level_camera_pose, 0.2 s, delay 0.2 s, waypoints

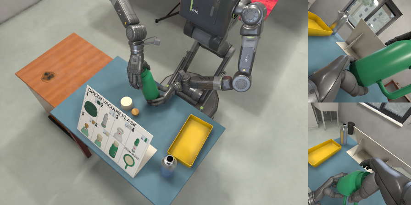R -28 953 710, 30 95 1, -35 11 -93, 96, tips 15 -10 123, 21 104 125, 4 105 125, -13 106 122, -28 104 103. L 1 1112 717, -100 4 4, 4 3 100, 73, tips 14 -5 124, 22 -93 126, 5 -92 125, -10 -42 56, -22 -42 51. Base. Camera 1926, 2 86 51, 100 -2 0
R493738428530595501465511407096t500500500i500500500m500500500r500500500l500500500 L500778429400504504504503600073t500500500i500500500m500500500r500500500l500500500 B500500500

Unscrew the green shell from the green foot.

R493739428531595499467509406073t500516501i500486501m500488500r500488500l501491504 L500778429400503504504503600058t507456492i498521500m502521497l501501501
